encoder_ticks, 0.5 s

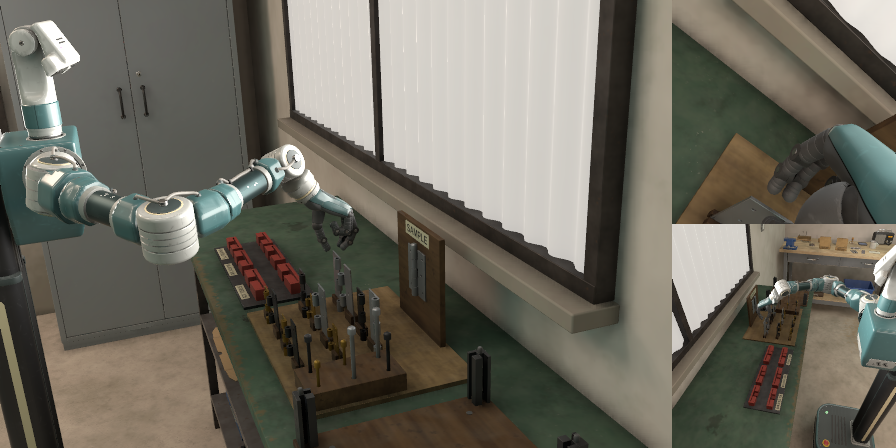R joints 79 59 -75 101 60 -69 44, 612 -242 938, 0 -1 -100, 100 0 0, 18, tips 15 30 124, 24 62 125, 6 64 125, -10 40 66, -21 39 60. Torso joints 629. Base. Camera 187 -1647 1490, 28 90 -33, 95 -31 -6
2947,2715,1198,3193,2728,1260,2550,18,15,30,124,24,62,125,6,64,125,-10,40,66,-21,39,60,629,0,0,2048

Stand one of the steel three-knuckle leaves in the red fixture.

2914,2720,1164,3189,2695,1318,2567,17,15,30,124,23,63,125,6,63,126,-10,41,66,-21,39,60,628,0,0,2048
